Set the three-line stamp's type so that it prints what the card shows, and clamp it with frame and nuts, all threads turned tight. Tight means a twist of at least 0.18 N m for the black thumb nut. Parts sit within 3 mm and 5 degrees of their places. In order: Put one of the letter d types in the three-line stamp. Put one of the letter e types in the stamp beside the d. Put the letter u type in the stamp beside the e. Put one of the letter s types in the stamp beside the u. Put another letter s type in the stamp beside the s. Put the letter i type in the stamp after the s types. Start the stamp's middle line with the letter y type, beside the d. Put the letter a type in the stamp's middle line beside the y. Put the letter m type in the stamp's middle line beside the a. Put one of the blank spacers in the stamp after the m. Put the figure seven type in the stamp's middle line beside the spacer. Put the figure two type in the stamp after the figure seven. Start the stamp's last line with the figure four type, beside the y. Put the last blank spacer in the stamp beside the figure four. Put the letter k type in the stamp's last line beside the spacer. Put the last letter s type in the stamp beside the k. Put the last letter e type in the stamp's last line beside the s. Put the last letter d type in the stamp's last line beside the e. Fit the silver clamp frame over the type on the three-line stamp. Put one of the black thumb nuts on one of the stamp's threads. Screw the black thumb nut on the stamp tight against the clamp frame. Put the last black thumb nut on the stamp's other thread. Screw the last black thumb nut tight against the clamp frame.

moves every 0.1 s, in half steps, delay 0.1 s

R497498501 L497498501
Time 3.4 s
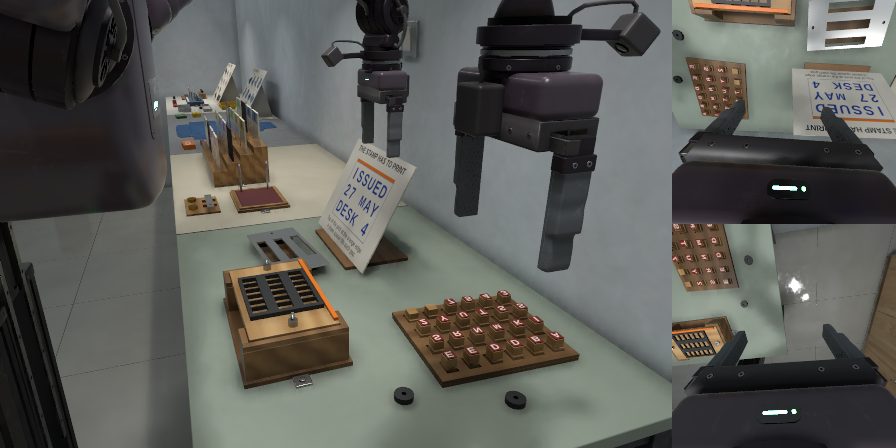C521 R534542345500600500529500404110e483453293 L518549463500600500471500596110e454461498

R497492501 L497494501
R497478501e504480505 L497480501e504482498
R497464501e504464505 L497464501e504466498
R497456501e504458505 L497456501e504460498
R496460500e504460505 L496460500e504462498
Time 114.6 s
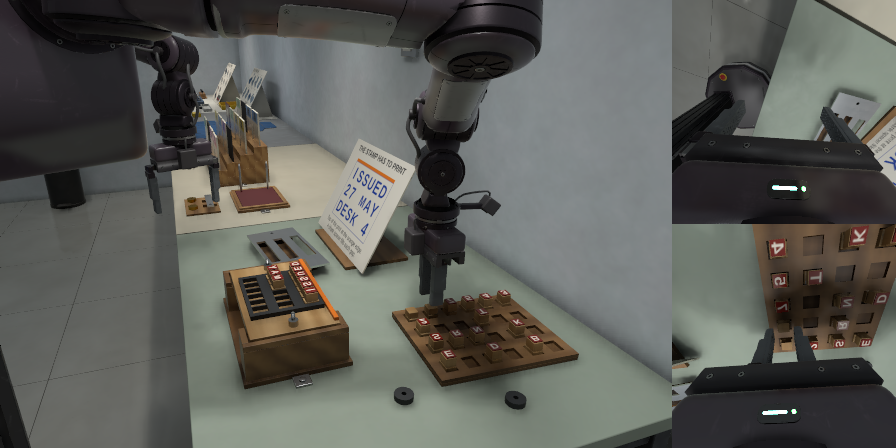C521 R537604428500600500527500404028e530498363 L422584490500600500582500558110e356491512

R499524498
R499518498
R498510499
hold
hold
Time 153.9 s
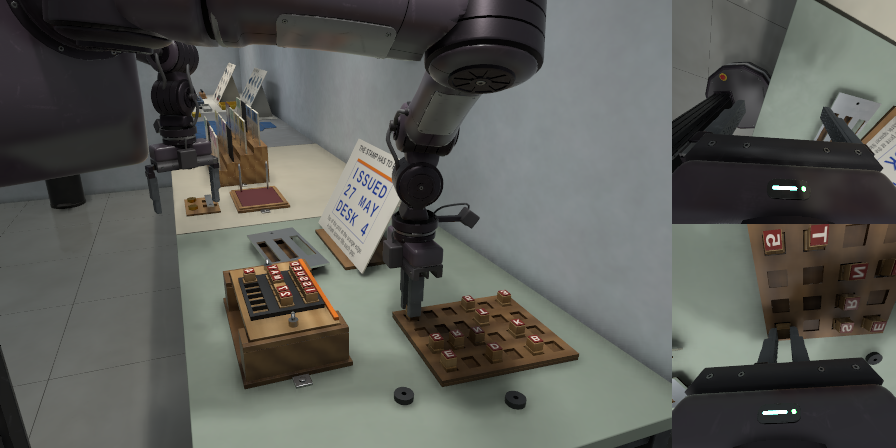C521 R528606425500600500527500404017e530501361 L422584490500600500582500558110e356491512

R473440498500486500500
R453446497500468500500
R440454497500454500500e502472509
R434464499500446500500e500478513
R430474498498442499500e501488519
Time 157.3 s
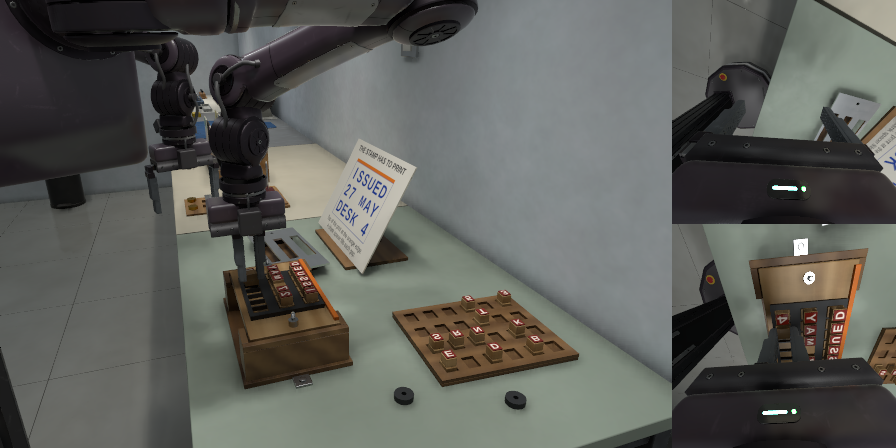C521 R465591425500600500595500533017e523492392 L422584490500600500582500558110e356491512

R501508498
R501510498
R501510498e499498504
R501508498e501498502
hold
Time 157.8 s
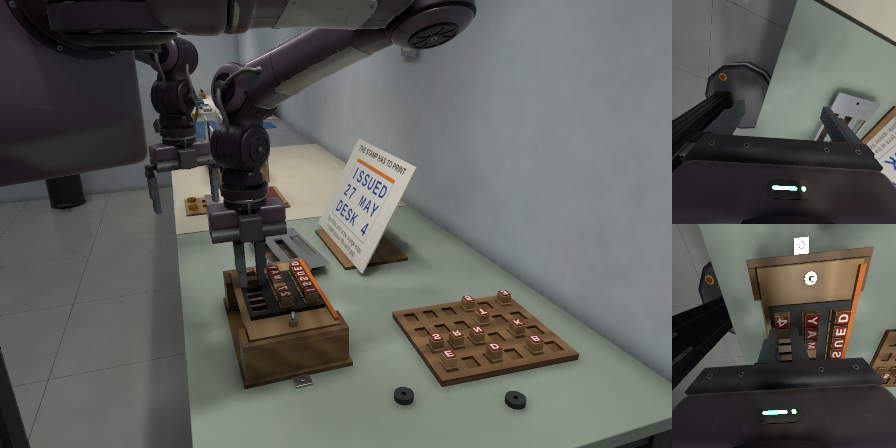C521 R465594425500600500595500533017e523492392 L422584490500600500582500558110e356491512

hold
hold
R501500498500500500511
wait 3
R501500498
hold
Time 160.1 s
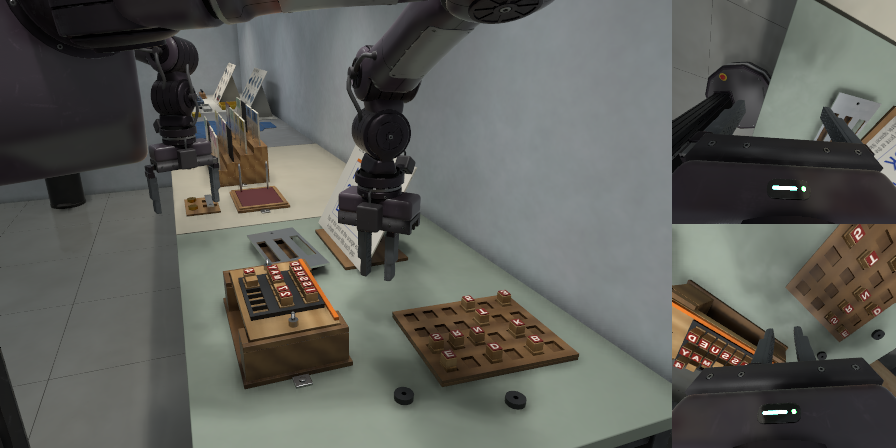C521 R518589419500600500587500450028e531487354 L422584490500600500582500558110e356491512

R615512486501560498500
R615512486500560500500e500508506
R613512485500558500500e501508517
R605514489501550498500e500510527
R593518490501538498500
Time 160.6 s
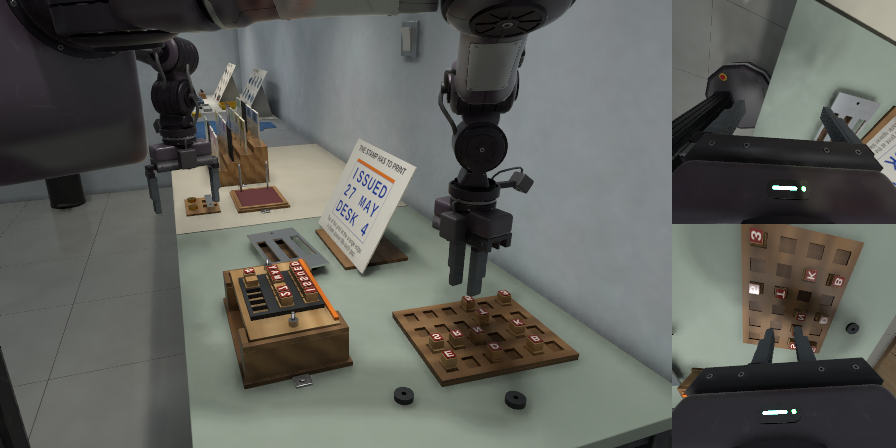C521 R550592415499600500546500411028e531490352 L422584490500600500582500558110e356491512

R571524492501524498500
R546534493501510498500
R524534497
R507526498
R499516498
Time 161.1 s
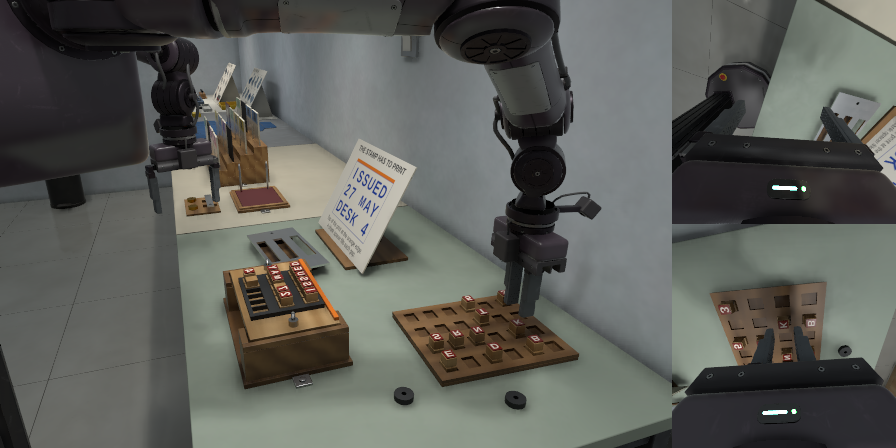C521 R568600414500600500527500404028e531495359 L422584490500600500582500558110e356491512

hold
R498500499
hold
hold
hold
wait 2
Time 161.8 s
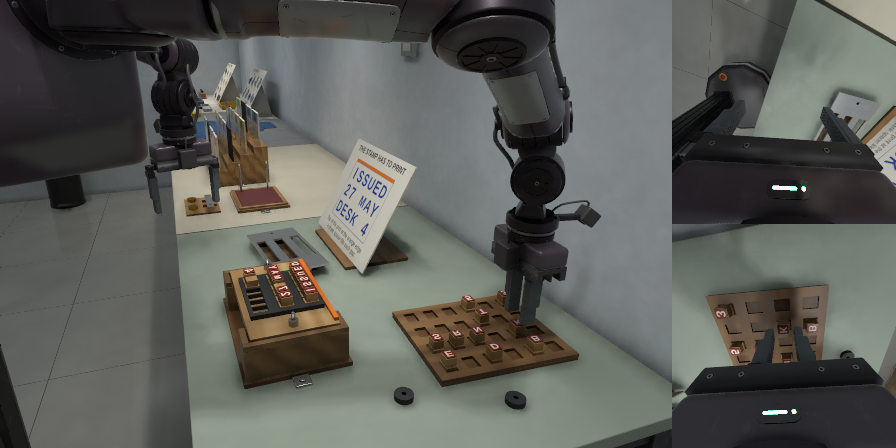C521 R568603414500600500527500404028e531496360 L422584490500600500582500558110e356491512

R496498499
R496498501
hold
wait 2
R497506497
R496516499
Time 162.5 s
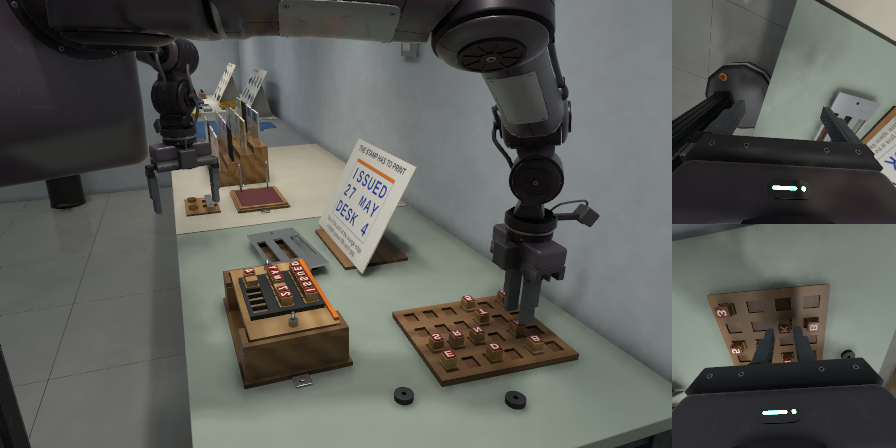C521 R568603414500600500527500404028e531496360 L422584490500600500582500558110e356491512

R498522499
R498522499
R498516499
R498510499
hold
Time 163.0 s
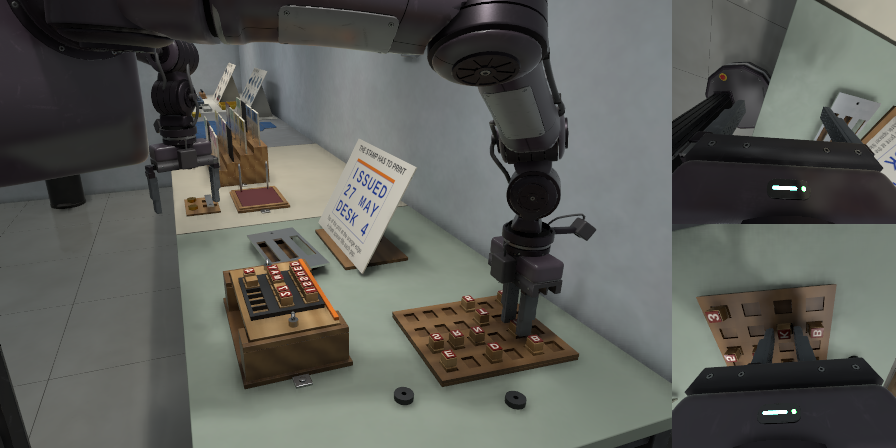C521 R567608414500600500527500404028e531499362 L422584490500600500582500558110e356491512

hold
hold
R499498498500500500472
hold
hold
R498498499
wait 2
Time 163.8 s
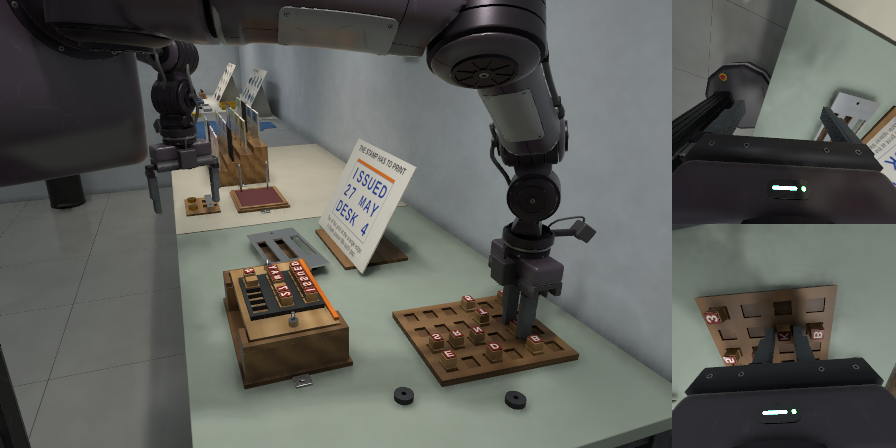C521 R567609414500600500527500404019e530500362 L422584490500600500582500558110e356491512

hold
hold
R498492499
R498480499
R492462498
R484444499e503468484
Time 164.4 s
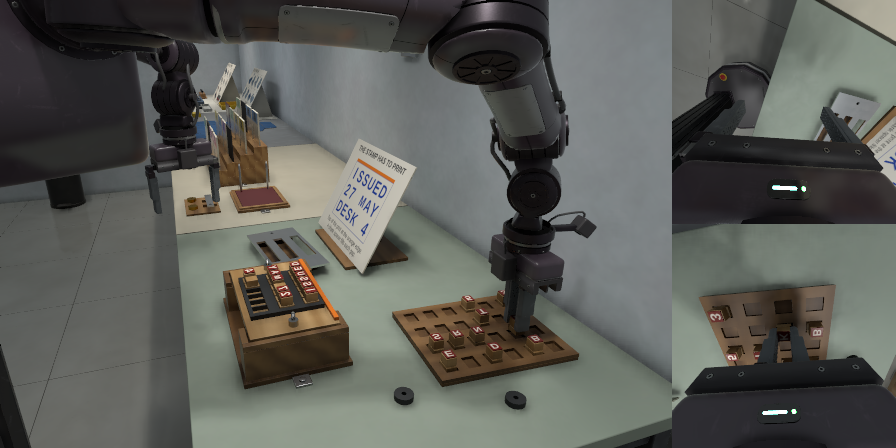C521 R567606414500600500527500404017e531499361 L422584490500600500582500558110e356491512

R463438499500492500500
R433442501500476500500
R407456504500460500500
R392468506499448502500
R383476507498440501500e499484489
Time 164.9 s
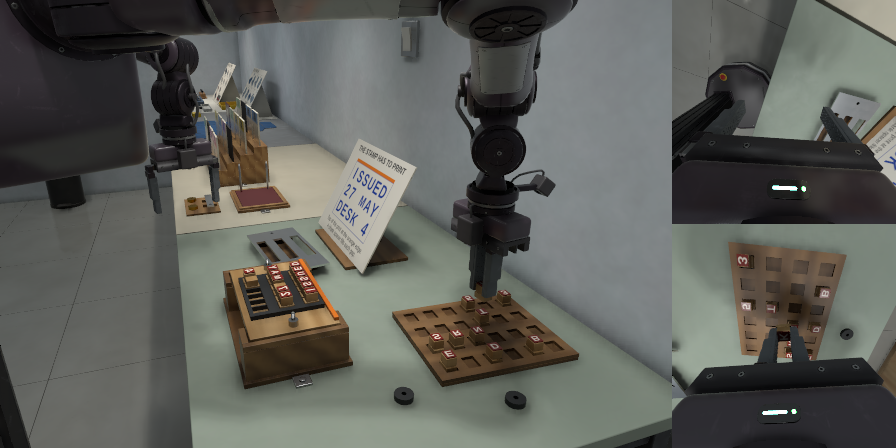C521 R550592415501600501548500412017e531490351 L422583490500600500582500558110e356491512

R379482506498436499500e500482500
R379482506500438500500e500486506
R379480506499438502500e501488519
R380482504499438502500e501490532
R381482507500438500500
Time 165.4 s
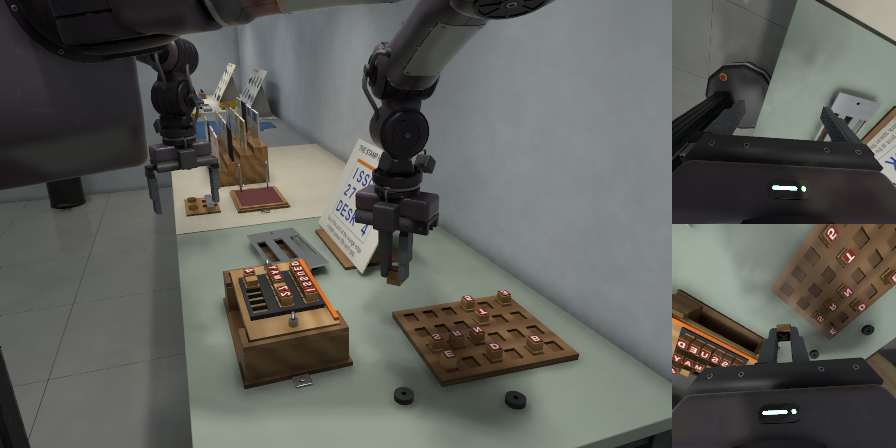C521 R517587417501600500589499455017e531486351 L422584490500600500582500558110e356491512

R379482508500438500500
R379482506499438502500
R382482505499438502500
R384484505500442500500e488492590
R394494504500454500500e480496596
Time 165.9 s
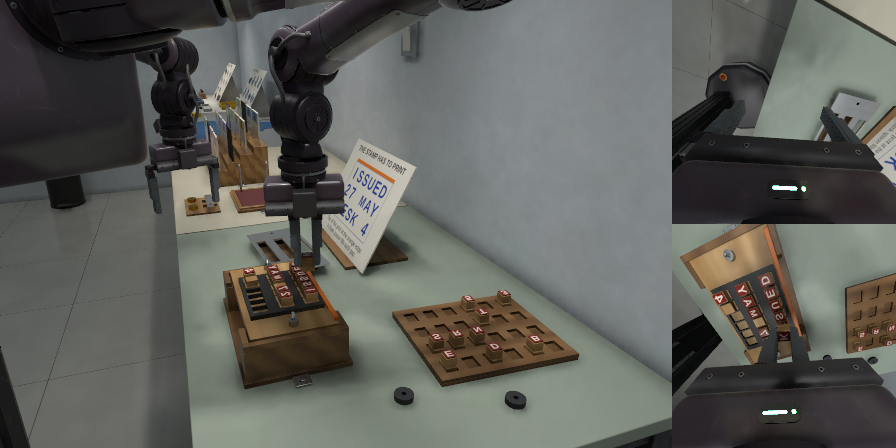C521 R485582419500600500599500513017e530484367 L422584490500600500582500558110e356491512

R411506505499470502500e477510585
R435522502499484502500e481518563
R465538498
R488540499
R497530497
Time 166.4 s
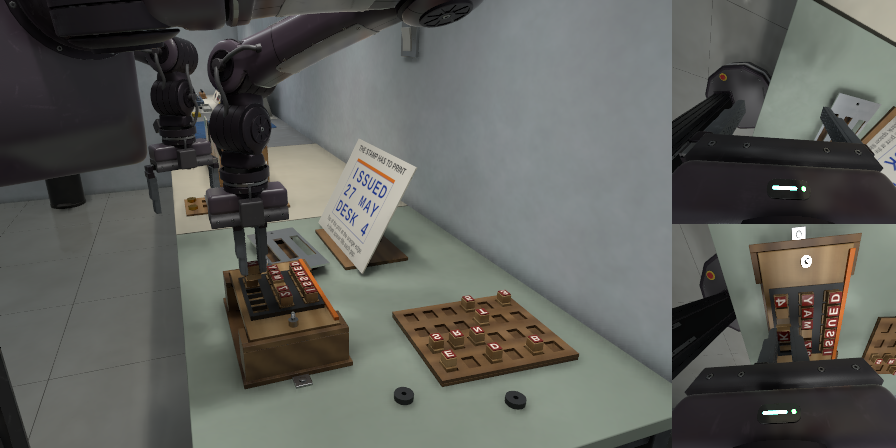C521 R467588420500600499594500533017e525487387 L422584491500600500582500558110e356491512

R501518496
R499508498
hold
hold
hold
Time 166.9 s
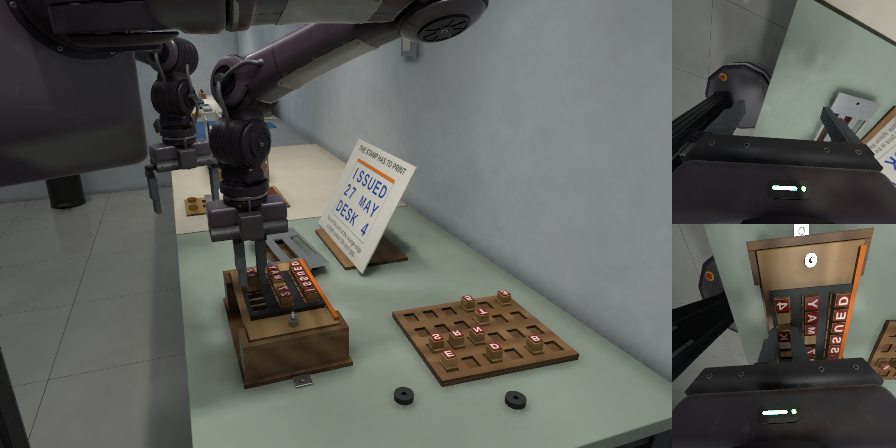C521 R466591420500600500595500533017e525491388 L422584490500600500582500558110e356491512

hold
hold
hold
R503500497
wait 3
R499500498
R498504499
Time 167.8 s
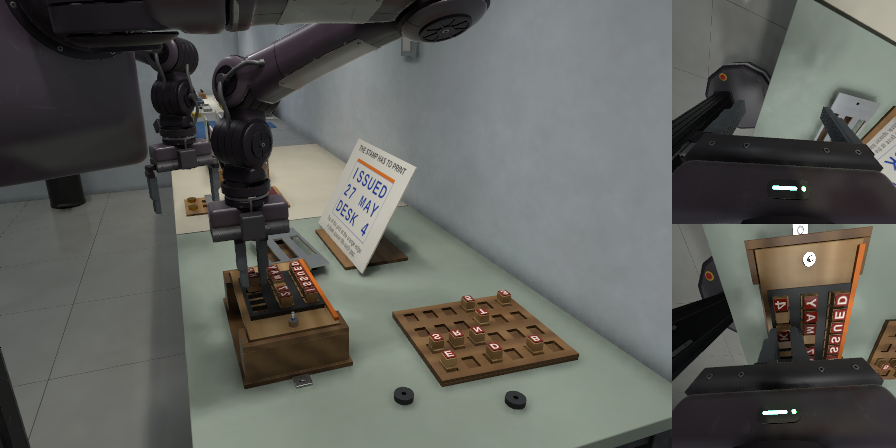C521 R467591420500600500595500533017e525491388 L422584490500600500582500558110e356491512

R498508499
R501508498
R501508498
R501510498
R502508499
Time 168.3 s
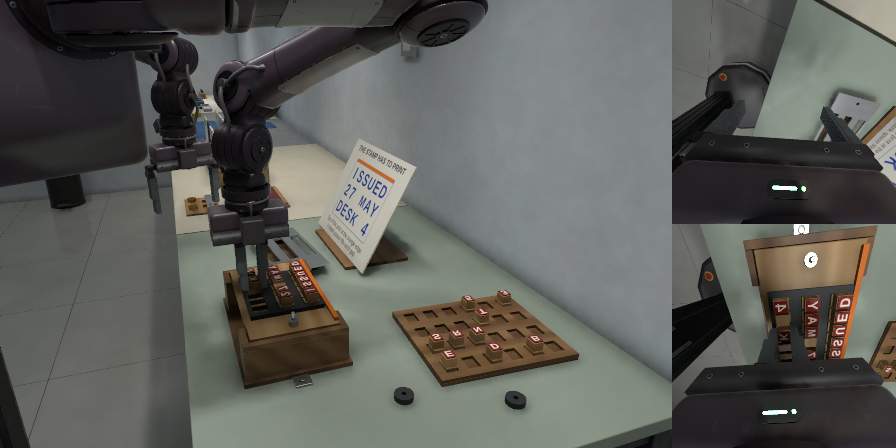C521 R467593420500600500595500532017e525492388 L422584490500600500582500558110e356491512

hold
R501500498
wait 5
R501500498500500500511
hold
hold
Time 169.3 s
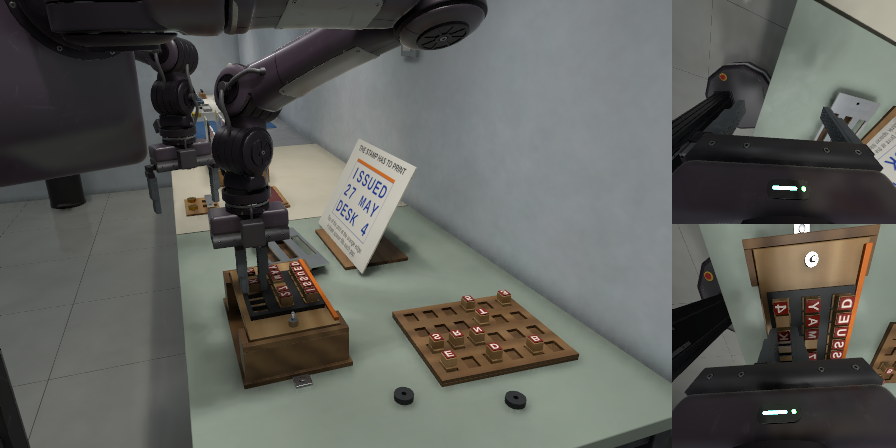C521 R467594420500600500595500533017e525493388 L422584490500600500582500558110e356491512

hold
hold
hold
R499492498
R501480498
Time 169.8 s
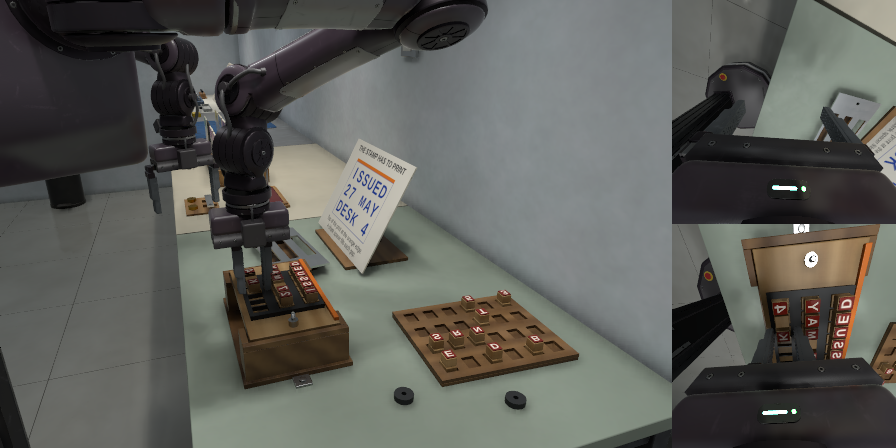C521 R467594420500600500595500533028e525493388 L422584490500600500582500558110e356491512

R506468495
R515458492501504498500
R532456491500514500500
R557468483500532500500
R577482479500550500500
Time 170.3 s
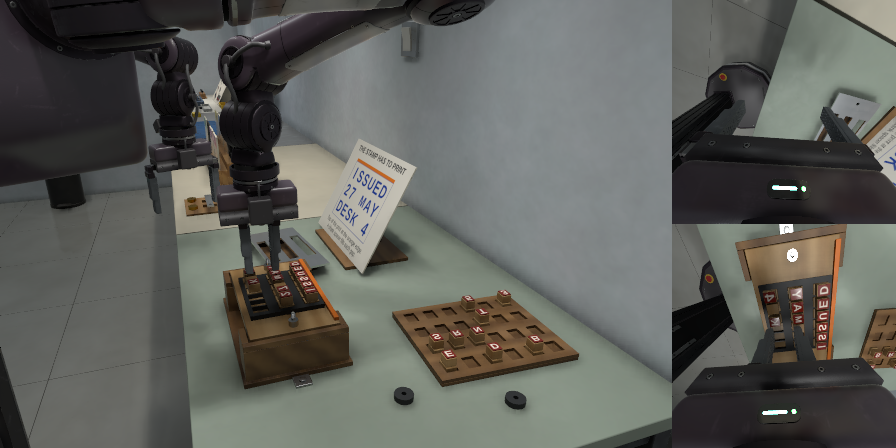C521 R472584419500600500597500525028e527487383 L422584491500600500582500558110e356491512

R584494477500560500500
R583500479500562500500e510498417
R582504478500562500500e504498422
R583506481500562500500e501504427
R581510480501562498500e498510435
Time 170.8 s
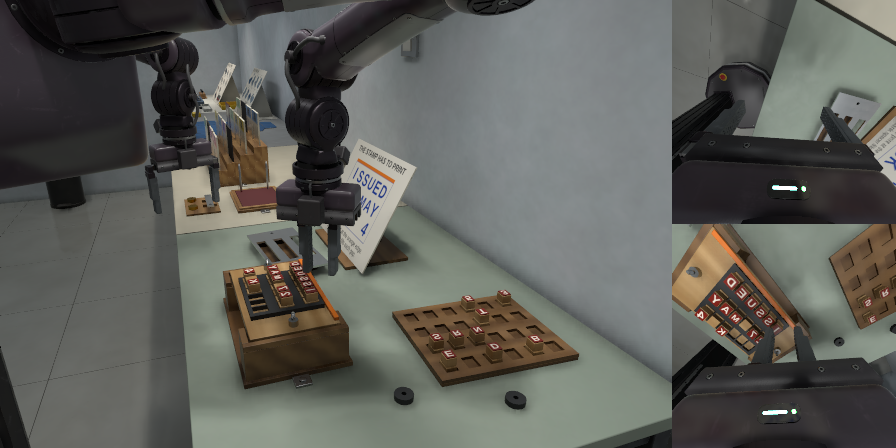C521 R495584414500600500595500468028e531485358 L422584490500600500582500558110e356491512

R582514478501564498500e496506449
R582520478500564500500
R581522480500562500500
R577526479500562500500
R574526482501558498500
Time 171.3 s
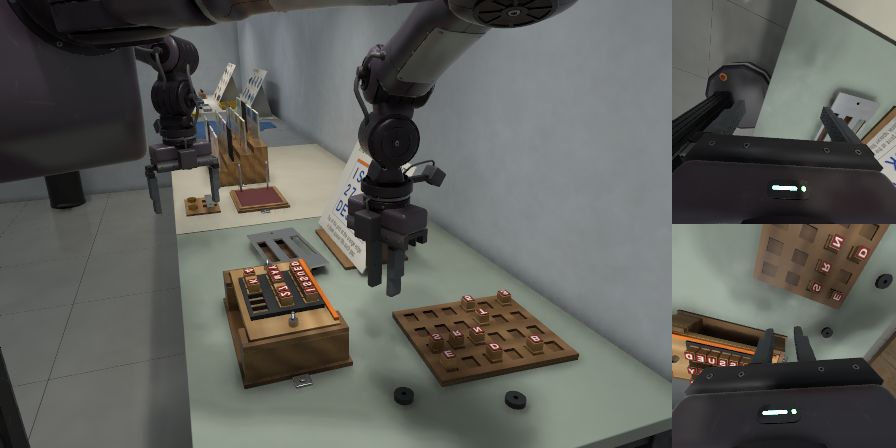C521 R518589408500600500559500419028e530488343 L422584490500600500582500558110e356490512

R570530483501552498500
R559534484500538500500
R545540488500520500500
R528540491501508498500
R509532497
